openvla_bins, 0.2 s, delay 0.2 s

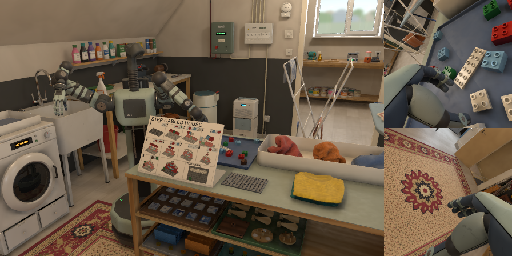R -699 -91 1635, 2 95 31, 11 31 -94, 81, tips 13 -10 103, 18 89 104, 3 90 105, -11 90 102. L 120 70 1820, 2 95 32, -92 14 -36, 49, tips 13 -9 105, 20 -70 105, 5 -70 105, -8 -34 55. Base. Camera 701, -2 -95 -31

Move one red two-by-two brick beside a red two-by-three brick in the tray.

128 128 128 128 128 128 255 128 128 128 128 128 128 128 128 128 128 128 128 155 120 148 128 153 136 131 128 128 128 128 128 128 128 129 128 128 128 128 128 128 128
